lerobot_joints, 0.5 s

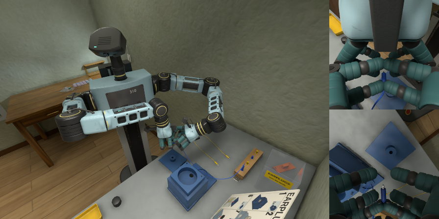R joints 102 3 -95 96 -83 77 121, 374 110 151, 6 13 -99, -88 47 1, 15, tips 19 -16 109, 19 16 109, -19 16 109, -19 -15 109. L joints 75 62 -81 102 144 -79 3, 382 123 180, -42 -78 -47, -88 47 0, 0, tips 19 5 109, 19 -6 109, -19 -6 109, -19 6 109. Torso joints 672. Base. Camera 846 -86 697, -77 31 -55, 42 90 -8
{"right_j1.pos": 101.8, "right_j2.pos": 3.2, "right_j3.pos": -95.1, "right_j4.pos": 96.2, "right_j5.pos": -82.6, "right_j6.pos": 77.2, "right_j7.pos": 120.8, "right_grip.pos": 14, "right_thumb_x.pos": 18.6, "right_thumb_y.pos": -15.8, "right_thumb_z.pos": 108.7, "right_index_x.pos": 18.6, "right_index_y.pos": 15.6, "right_index_z.pos": 108.7, "right_middle_x.pos": -18.6, "right_middle_y.pos": 15.5, "right_middle_z.pos": 108.6, "right_ring_x.pos": -18.6, "right_ring_y.pos": -15.4, "right_ring_z.pos": 108.7, "left_j1.pos": 74.5, "left_j2.pos": 61.9, "left_j3.pos": -80.6, "left_j4.pos": 101.9, "left_j5.pos": 143.8, "left_j6.pos": -78.6, "left_j7.pos": 3.0, "left_grip.pos": 0, "left_thumb_x.pos": 18.6, "left_thumb_y.pos": 5.5, "left_thumb_z.pos": 108.9, "left_index_x.pos": 18.6, "left_index_y.pos": -6.2, "left_index_z.pos": 109.2, "left_middle_x.pos": -18.6, "left_middle_y.pos": -6.3, "left_middle_z.pos": 108.7, "left_ring_x.pos": -18.6, "left_ring_y.pos": 6.4, "left_ring_z.pos": 108.8, "t1.pos": 672.1, "forward.pos": 0.0, "left.pos": 0.0, "turn_left.pos": 0.0}

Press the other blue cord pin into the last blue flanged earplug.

{"right_j1.pos": 104.1, "right_j2.pos": 4.1, "right_j3.pos": -92.4, "right_j4.pos": 96.5, "right_j5.pos": -80.0, "right_j6.pos": 79.9, "right_j7.pos": 120.4, "right_grip.pos": 14, "right_thumb_x.pos": 18.6, "right_thumb_y.pos": -15.9, "right_thumb_z.pos": 108.6, "right_index_x.pos": 18.6, "right_index_y.pos": 15.8, "right_index_z.pos": 108.6, "right_middle_x.pos": -18.6, "right_middle_y.pos": 15.4, "right_middle_z.pos": 108.5, "right_ring_x.pos": -18.6, "right_ring_y.pos": -15.6, "right_ring_z.pos": 108.6, "left_j1.pos": 75.4, "left_j2.pos": 62.5, "left_j3.pos": -79.7, "left_j4.pos": 98.8, "left_j5.pos": 144.8, "left_j6.pos": -82.5, "left_j7.pos": 2.3, "left_grip.pos": 0, "left_thumb_x.pos": 18.6, "left_thumb_y.pos": 2.2, "left_thumb_z.pos": 107.2, "left_index_x.pos": 18.6, "left_index_y.pos": -0.9, "left_index_z.pos": 106.4, "left_middle_x.pos": -18.6, "left_middle_y.pos": -2.2, "left_middle_z.pos": 105.8, "left_ring_x.pos": -18.6, "left_ring_y.pos": 2.6, "left_ring_z.pos": 106.6, "t1.pos": 672.2, "forward.pos": 0.0, "left.pos": 0.0, "turn_left.pos": 0.0}
